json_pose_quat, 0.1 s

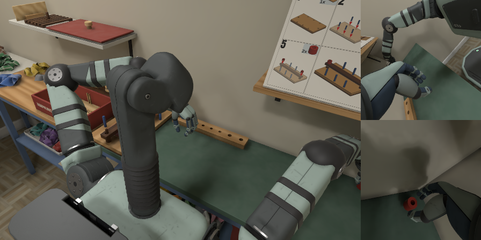R 659 -466 39, 11 0 -99, 55 -84 6, 40, tips 13 13 104, 20 66 106, 6 66 106, -8 33 55. L 367 108 195, -1 0 -100, 0 100 0, 20, tips 13 -22 105, 17 -56 105, 4 -55 105, -10 -56 102. Base. Camera -173 -231 694, 68 44 -58, 55 -83 2
{"right": {"position": [0.659, -0.466, 0.039], "rotation": [0.014, 0.957, 0.286, 0.054], "gripper": 0.040, "thumb": [0.013, 0.013, 0.104], "index": [0.020, 0.066, 0.106], "middle": [0.006, 0.066, 0.106], "ring": [-0.008, 0.033, 0.055]}, "left": {"position": [0.367, 0.108, 0.195], "rotation": [0.003, -0.002, -1.000, 0.002], "gripper": 0.020, "thumb": [0.013, -0.022, 0.105], "index": [0.017, -0.056, 0.105], "middle": [0.004, -0.055, 0.105], "ring": [-0.010, -0.056, 0.102]}, "base": [0.000, 0.000, 0.000]}

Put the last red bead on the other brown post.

{"right": {"position": [0.662, -0.465, 0.037], "thumb": [0.012, 0.013, 0.104]}, "left": {"index": [0.017, -0.056, 0.106], "middle": [0.003, -0.055, 0.105]}}
